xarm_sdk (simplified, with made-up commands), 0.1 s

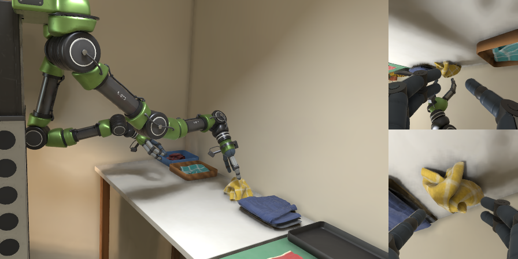R 750 -114 907, 36 -8 -93, 23 97 0, 79, tips 0 -49 145, 12 47 147, -12 48 147. L 496 111 941, 66 -48 -57, 59 81 1, 35, tips 0 26 146, 12 -26 147, -12 -25 146. Base. Camera -36 -1337 1376, 42 89 -20, 91 -42 6
right.set_servo_cartesian([749.8, -114.4, 907.1, 179.9, 21.7, 166.7])
right.set_gripper_position(534)
right.move_thumb(0.0, -48.8, 145.4)
right.move_index(11.5, 47.4, 146.7)
right.move_middle(-11.5, 47.7, 146.9)
left.set_servo_cartesian([496.4, 110.6, 940.9, 179.5, 55.0, 143.4])
left.set_gripper_position(233)
left.move_thumb(0.0, 26.3, 145.8)
left.move_index(11.5, -25.6, 146.7)
left.move_middle(-11.5, -25.1, 146.4)
base.move(0.0, 0.0, 0.0)

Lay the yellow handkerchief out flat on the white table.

right.set_servo_cartesian([758.9, -116.7, 881.0, 179.8, 21.9, 166.7])
right.set_gripper_position(535)
right.move_thumb(0.0, -49.0, 145.4)
right.move_index(11.5, 47.8, 146.7)
right.move_middle(-11.5, 47.5, 146.9)
left.set_servo_cartesian([496.6, 110.3, 940.8, 179.5, 55.0, 143.4])
left.set_gripper_position(232)
left.move_thumb(0.0, 26.4, 145.8)
left.move_index(11.5, -24.9, 146.7)
left.move_middle(-11.5, -25.3, 146.4)
base.move(0.2, 0.0, 0.0)
